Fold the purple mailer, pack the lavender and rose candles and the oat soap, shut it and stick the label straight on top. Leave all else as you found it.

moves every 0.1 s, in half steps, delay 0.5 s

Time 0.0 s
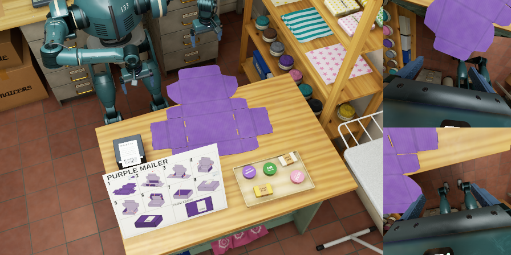C558 R427859529499600500406500467110e352798522 L501840578500600500405500468110e516791651

hold
R500494500 L500494500
R500480500e500482500 L500482500e500482500
R500464500e500464500 L500464500e500464500
R500454500e500456500 L500454500e500454500
R500452500e500454500 L500450500e499454501
R500454500e500456500 L500452500e499456501
R500462500e500460500 L500462500e500460500
R500476500e501468499 L500478500e503470500
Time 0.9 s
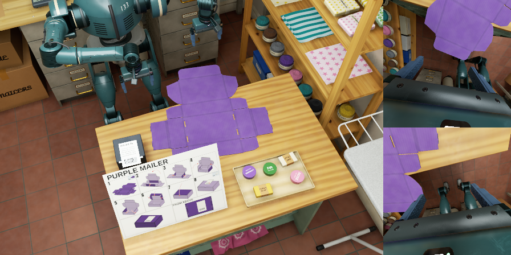C558 R427856529499600500406500467110e352796522 L501837578500600500405500468110e516790651

hold
hold
hold
hold
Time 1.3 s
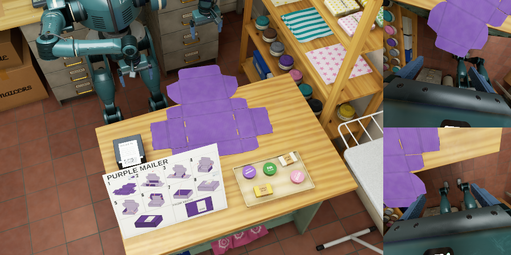C558 R427846529499600500406500467110e352786522 L501826578500600500405500468110e515780651

hold
hold
L501500499499500501500
L501504499498502504500
